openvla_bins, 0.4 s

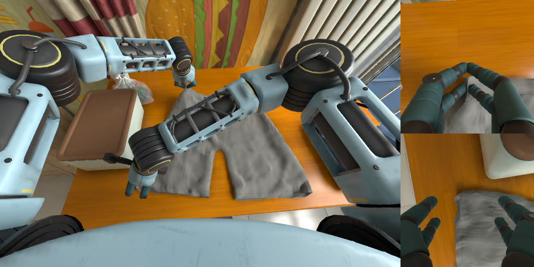R -179 130 454, -41 45 79, 9 -84 53, 87, tips 19 -50 131, 19 53 131, -19 52 131, -19 -52 131. L -62 -227 661, 0 3 100, 100 1 0, 0, tips 19 4 131, 19 -5 132, -19 -9 131, -19 8 130. Base. Head 0 58. Camera 534, 0 -53 -85

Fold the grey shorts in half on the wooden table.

125 133 133 129 126 125 169 128 133 128 128 123 128 128 123 128 128 132 128 128 128 128 128 128 128 0 128 128 128 128 128 128 128 128 128 128 128 128 128 128 128 128 128
